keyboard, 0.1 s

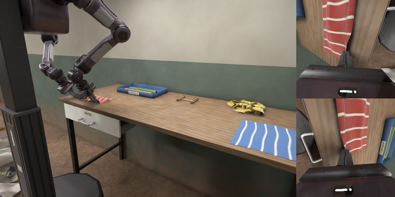R -342 329 1071, 32 82 48, 45 -57 68, 2. L -515 330 1187, 32 82 48, -45 58 -68, 2. Base. Camera 1202, 0 28 96, 100 0 0

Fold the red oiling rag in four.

R> a1 r2 x2 L> a1 r2 s1 x2
